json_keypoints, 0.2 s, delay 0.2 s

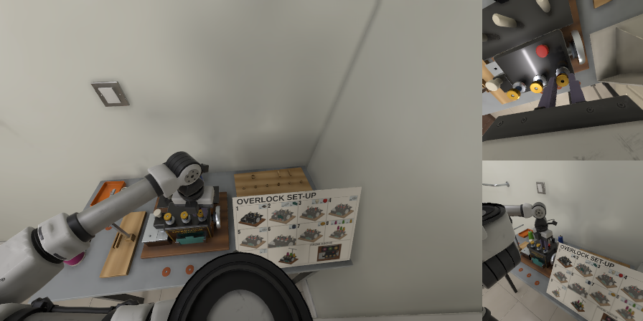R 515 132 191, 0 0 -100, -3 -100 0, 24. Base. Camera 250 -1 717, 69 -1 -72, -1 -100 0
{"arm": {"points": [515.3, 132.1, 311.0, 515.7, 153.9, 191.0, 514.6, 110.3, 191.0]}, "base": [0.0, 0.0, 0.000]}

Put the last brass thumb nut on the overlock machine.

{"arm": {"points": [516.7, 131.7, 308.9, 531.4, 156.4, 188.8, 501.2, 106.2, 189.0]}}
